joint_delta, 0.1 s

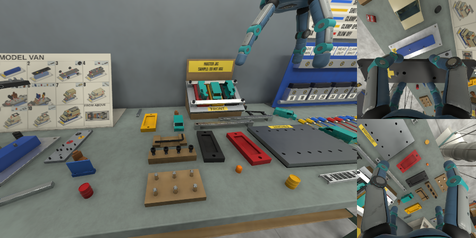R joints 77 76 -53 126 106 -98 -21, 354 -276 254, 0 0 -100, 0 100 0, 126, tips 0 -73 123, 72 0 123, 0 72 123, -72 0 123. L joints 87 67 -79 90 -79 87 50, 505 326 204, 0 0 -100, 98 17 0, 68, tips 0 41 123, 42 0 122, 0 -41 122, -41 0 123. Torso joints 487. Base. Head -18 28. Camera 163 -27 258, 84 -27 -47, -30 -95 0

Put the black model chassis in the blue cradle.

Rr500500500 L447494480507466439618485t500464485i452500475m500548474r548500475 B500500500 E500500
